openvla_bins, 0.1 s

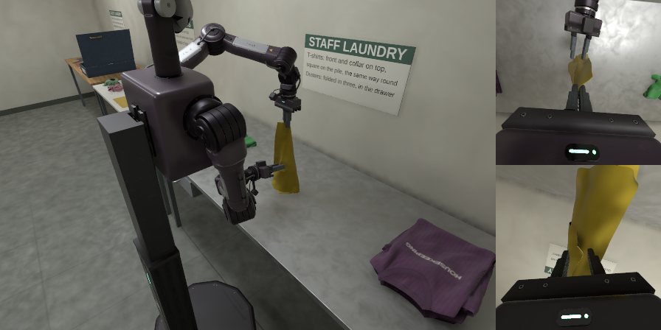R 143 7 1292, 85 -22 48, -51 -8 86, 35. L 167 -176 1211, 4 84 54, -60 -41 69, 2. Base. Camera 1693, -4 -84 -54

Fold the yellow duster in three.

128 129 128 118 129 121 81 128 128 128 128 128 128 9 128 128 128
